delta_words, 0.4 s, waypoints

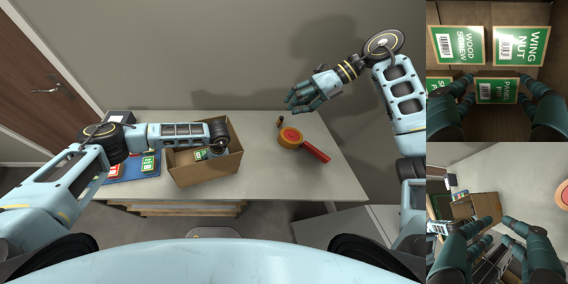R 272 332 384, -62 79 1, 79 62 -1, 14, tips 19 -15 131, 19 15 131, -19 15 131, -19 -15 131. L 17 578 283, 0 100 1, 96 0 27, 73, tips 19 44 131, 19 -45 131, -19 -45 131, -19 44 131. Base. Head 0 55. Camera 615, 0 82 57, 100 0 0

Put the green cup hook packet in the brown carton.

R right 0 tipaway 0 open 1t500500500i500500500m500500500r500500500 L up 20 tipright 1 open 4t500503500i500498500m500496500r500504500 B500500500
